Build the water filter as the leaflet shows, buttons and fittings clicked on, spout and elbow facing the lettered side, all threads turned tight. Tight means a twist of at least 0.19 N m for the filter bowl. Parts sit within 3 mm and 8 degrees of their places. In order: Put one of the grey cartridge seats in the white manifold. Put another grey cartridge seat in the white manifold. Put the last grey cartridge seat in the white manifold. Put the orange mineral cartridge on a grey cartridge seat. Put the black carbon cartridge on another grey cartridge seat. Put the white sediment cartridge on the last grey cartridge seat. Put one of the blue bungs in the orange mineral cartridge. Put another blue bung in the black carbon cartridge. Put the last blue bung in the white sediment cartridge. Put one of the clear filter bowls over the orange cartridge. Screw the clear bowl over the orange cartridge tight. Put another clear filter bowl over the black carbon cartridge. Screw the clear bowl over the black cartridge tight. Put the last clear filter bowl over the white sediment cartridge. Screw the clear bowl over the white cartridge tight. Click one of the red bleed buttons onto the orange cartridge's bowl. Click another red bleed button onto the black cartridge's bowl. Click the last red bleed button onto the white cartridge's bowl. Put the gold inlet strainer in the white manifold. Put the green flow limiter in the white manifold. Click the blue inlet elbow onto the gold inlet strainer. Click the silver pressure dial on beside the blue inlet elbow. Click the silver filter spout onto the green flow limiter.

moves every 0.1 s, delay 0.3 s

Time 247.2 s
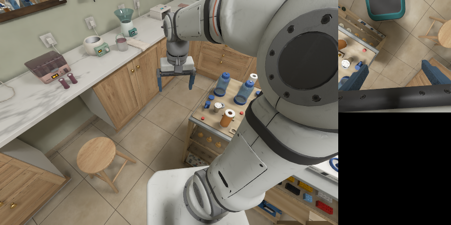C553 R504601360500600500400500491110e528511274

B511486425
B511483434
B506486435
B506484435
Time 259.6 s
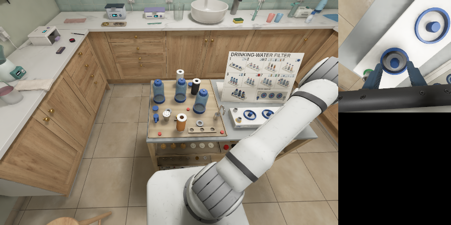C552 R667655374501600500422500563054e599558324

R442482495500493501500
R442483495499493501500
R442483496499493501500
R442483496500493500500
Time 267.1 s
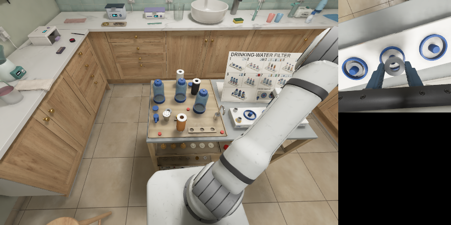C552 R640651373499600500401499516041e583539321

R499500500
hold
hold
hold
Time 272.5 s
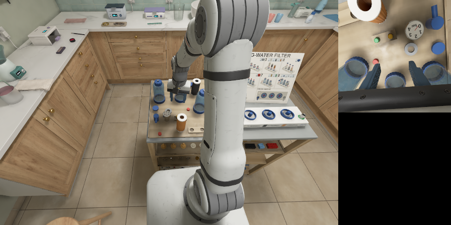C552 R509649387500600500401500516058e522524322

R492511501
hold
R500500500
hold
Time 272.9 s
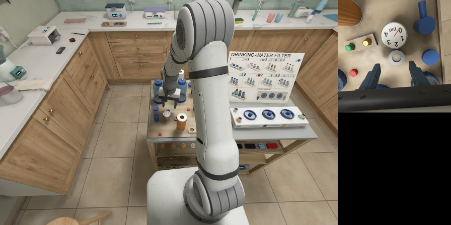C552 R499661388500600500401500516058e515531330

hold
R500508499
R500517498
R500521498
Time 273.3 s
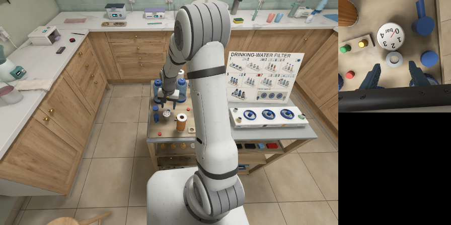C552 R498663388500600500401500516058e514532331

R500518499
R500511500
hold
R500500500
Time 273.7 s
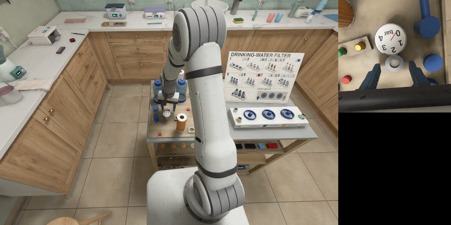C552 R498667387500600500401500516058e513534334

R500499500500500500475
hold
R500500500
hold
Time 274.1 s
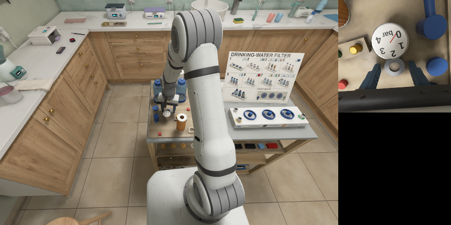C552 R498671387500600500401500516058e513536336

hold
hold
hold
hold
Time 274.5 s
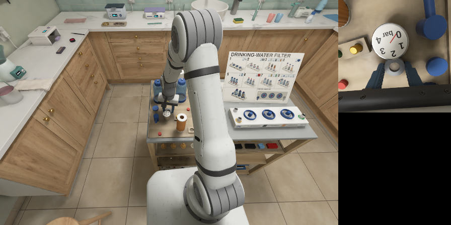C552 R498671387500600500401500516041e513536336

R500489500500500500490
R500478500
R502463499
R506455499
R519454498
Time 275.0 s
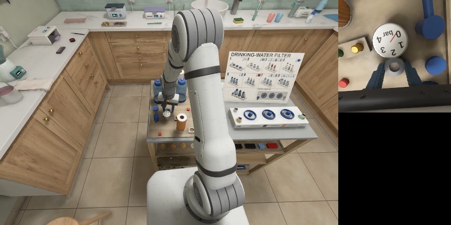C552 R498668387500600500401500516041e513535335

R532458496
R542464494
R546467494
R547469494
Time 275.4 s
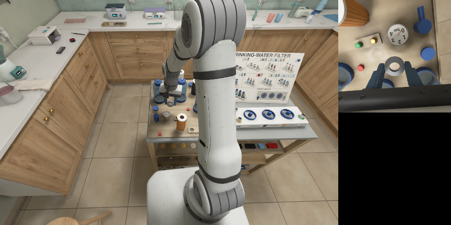C552 R503651387499600500401499516041e517527325

R548469495
R549472494
R551475494
R553481494500500499500
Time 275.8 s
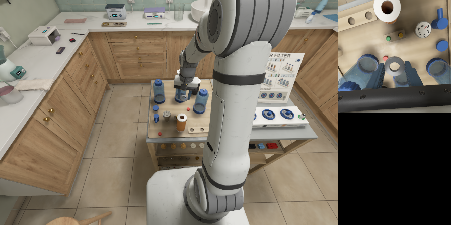C552 R521638384499600500401499516041e527520314

R555487494
R556494494
R557500494
R557506494
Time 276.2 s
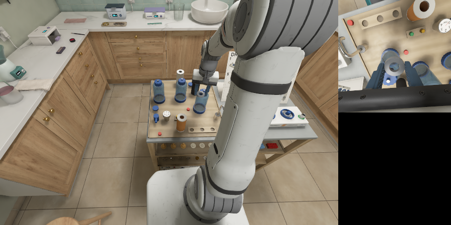C552 R542629382499600500401499516041e534516306

R556512494
R554518494
R553522494
R552525495
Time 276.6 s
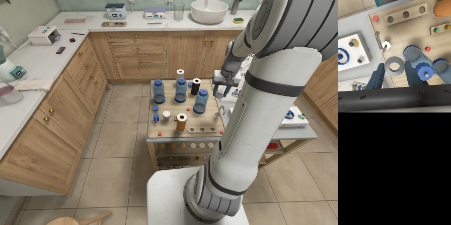C552 R564629379499600500401499516041e541517305

R551526495
R550527495
R550526495
R549526494
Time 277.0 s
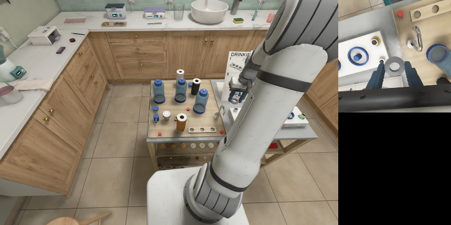C552 R586638376499600500401499516041e551520311

R545524495
R535520496
R523514498
R511507499
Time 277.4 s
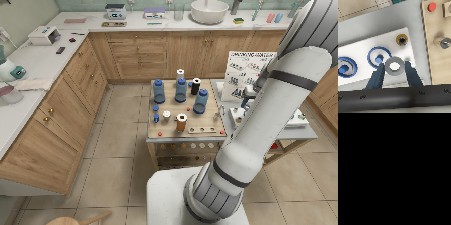C552 R605648374499600500401499516041e563527317

hold
hold
R500500500
hold
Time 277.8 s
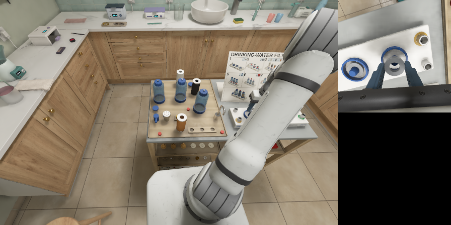C552 R614653373500600500401500516041e570531320

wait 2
R500505500
R500511501
R500514501
R500512500
R500510500
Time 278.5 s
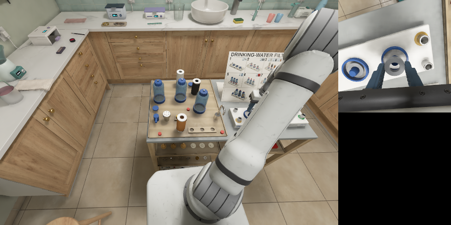C552 R614654373500600500401500516041e570532320

R500509500
R499506500
hold
hold
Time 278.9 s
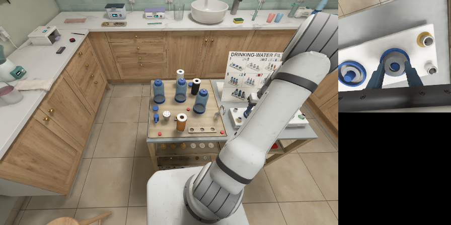C552 R614659373500600500401500516041e572534322

hold
hold
R500500500500500500510
hold
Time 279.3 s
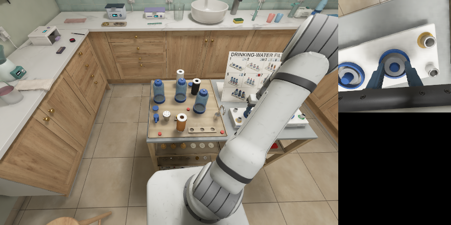C552 R614660373500600500401500516041e572534323

hold
hold
hold
hold
R500490499
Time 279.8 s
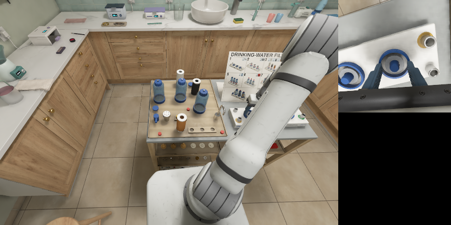C552 R614660373500600500401500516051e573534323

R497479499500500500516
R484470497
R468467495
R458467493
R454467492
R453469492
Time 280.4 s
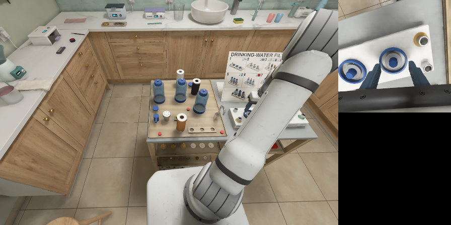C552 R613655373500600500401500516057e569531320

R451472492
R449477492
R447483492
R445490491
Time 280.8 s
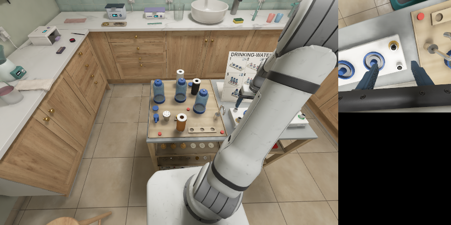C552 R594640370501600500401501516067e555521310

R444496491
R443500491
R443502491
R443504491
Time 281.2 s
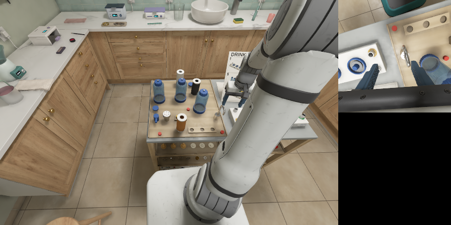C552 R573633367501600500401501516067e544515300

R444505491
R444506491
R444505491
R446505491
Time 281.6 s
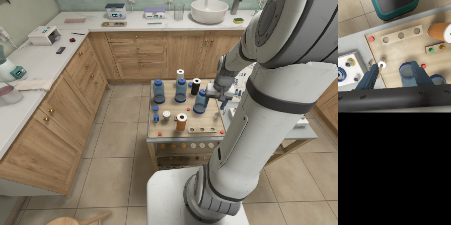C552 R550633363501600500401501516067e536513294

R450505492
R460505494
R472504496
R485502498
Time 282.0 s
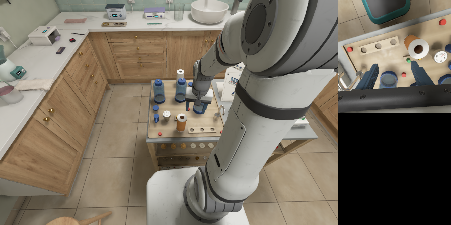C552 R528636359501600500401501516067e531512292

hold
hold
hold
R499510499
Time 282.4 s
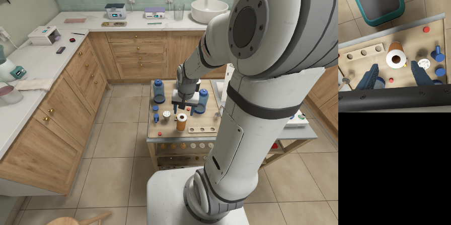C552 R515637357500600500401500516067e528513292

R499519498
R499526499
R499527500
R500525500
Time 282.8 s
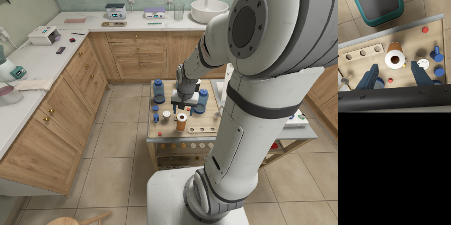C552 R515638358500600500401500516067e527513294

R500521500
R500512500
R500505499
R500500500
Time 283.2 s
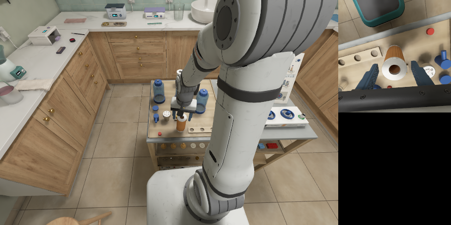C552 R515649357500600500401500516067e525515302

R500500500500500500474
hold
hold
hold
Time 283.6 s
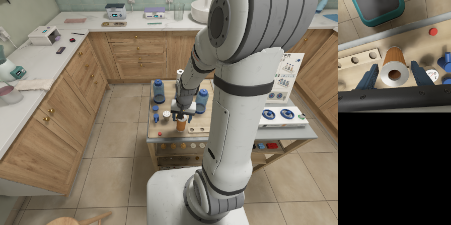C552 R515652357500600500401500516067e525516305

hold
hold
hold
hold
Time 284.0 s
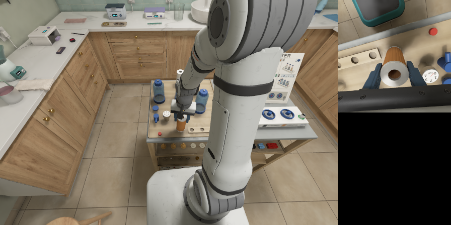C552 R515652357500600500401500516049e525516306

R500489500500500500490
R503478500
R515468501
R529465503
R540464506
R545465506
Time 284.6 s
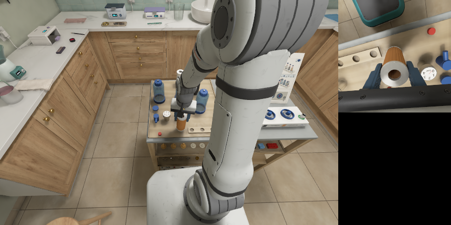C552 R515648357500600500401500516048e526515302

R547466506
R548466505
R548466505
R548466506
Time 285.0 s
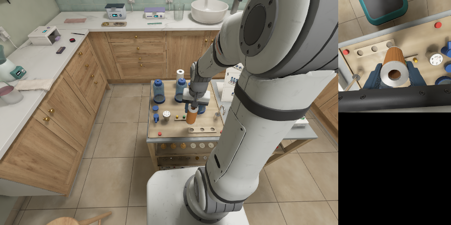C552 R529634359499600500401499516048e531512290

R550469506
R551473507
R554482507
R557491507
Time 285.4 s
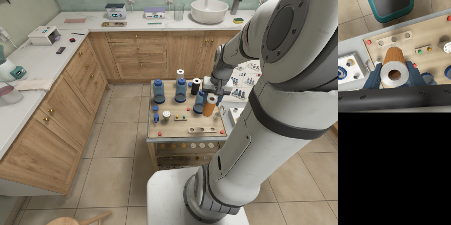C552 R548621361499600500401499516048e534511284

R559501507
R558507507
R558511508
R558512508
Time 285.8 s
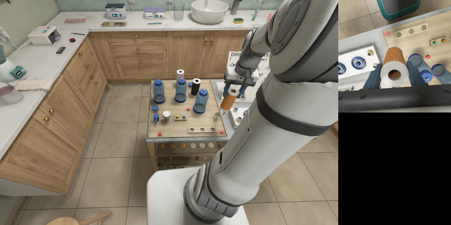C552 R570613363499600500401499516048e538512287

R558513507
R557513507
R557513507
R558513508
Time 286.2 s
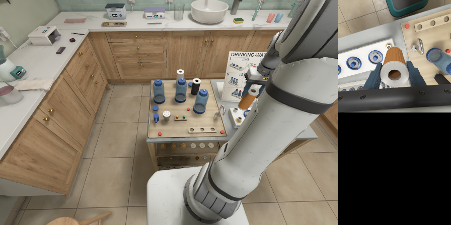C552 R593616366499600500401499516048e548515297

R558513507
R557513507
R557513507
R557514508
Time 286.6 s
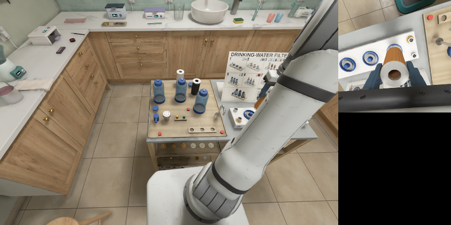C552 R616621368499600500401500516048e561521306

R557514508
R557513507
R555512506
R551512506
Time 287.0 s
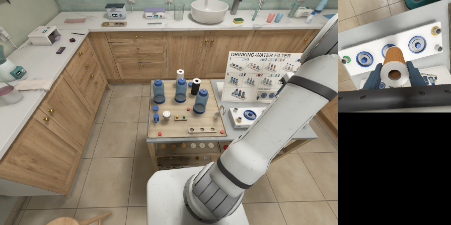C552 R639626371499600500401500516048e576531313

R539511506
R526509504
R512505502
hold
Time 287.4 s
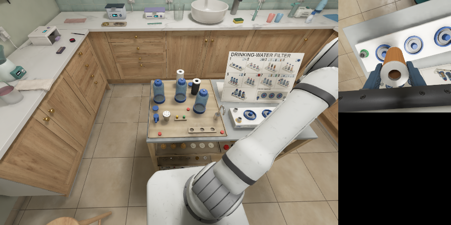C552 R661631373499600500401500516048e591545319

hold
R500499500
hold
hold
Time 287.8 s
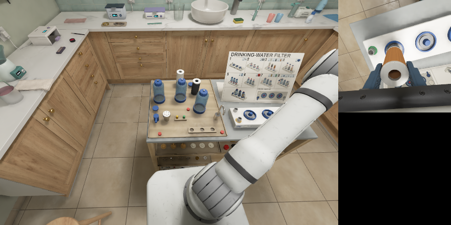C552 R668634374500600500401500516048e596551321

hold
R500506500
R500512500
R500514499
R500510499
R500508499
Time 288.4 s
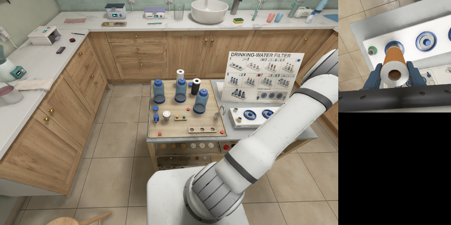C552 R668635374500600500401500516048e596551321

R501509500
R501509500
R500508500
R500505500
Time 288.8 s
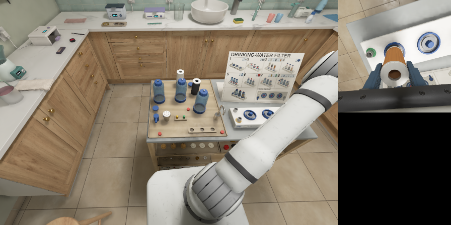C552 R668640374500600500401500516048e597552321

hold
hold
R500500500
R500500500500500500511
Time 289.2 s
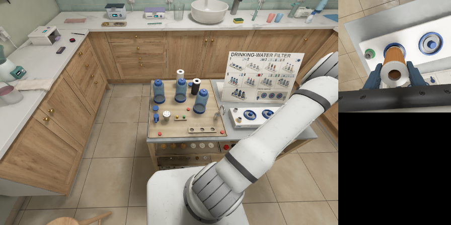C552 R668643374500600500401500516048e597553322

hold
hold
hold
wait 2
R500489500
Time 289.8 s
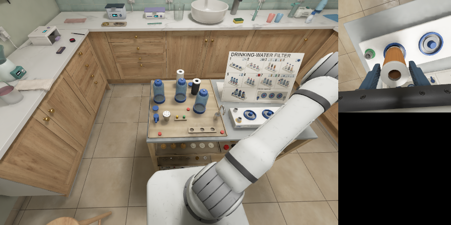C552 R668643374500600500401500516059e597554322

R500478500
R500463500
R497457501500500500508
R482463507
R465478514
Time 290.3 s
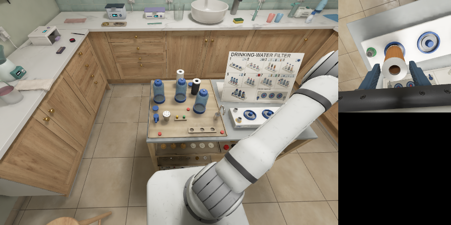C552 R668637374500600500401500516059e597552321

R453491519
R450497521
R448499521
R447499522
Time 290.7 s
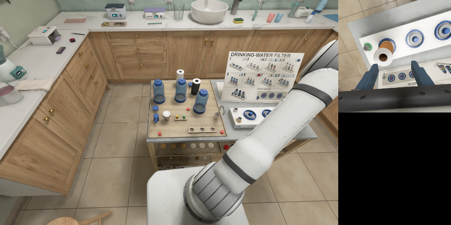C552 R659625378500600500401500516067e591545320

R447499521
R448500521
R448500521
R448500522
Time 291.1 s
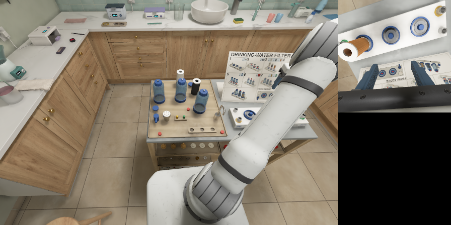C552 R638624387500600500401500516067e579537322

R448500522
R448500521
R448501521
R448502522
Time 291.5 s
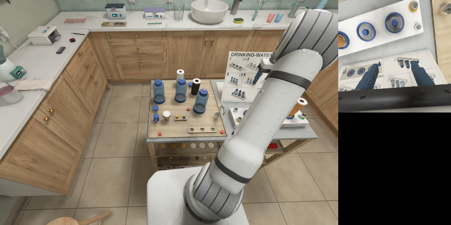C552 R617624396500600500401500516067e568533324

R448503522
R447505521
R448506521
R448508521
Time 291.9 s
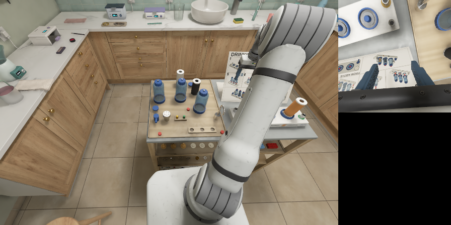C552 R596625405500600500401500516067e559531327

R449509522
R449510521
R449510521
R449510521
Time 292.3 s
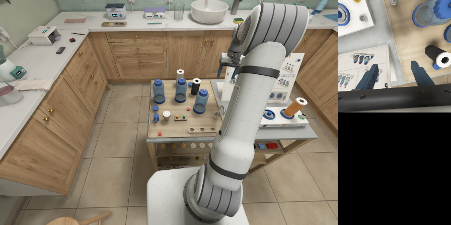C552 R575628413500600500401500516067e550532331

R450509520
R455509518
R468511513
R482513507
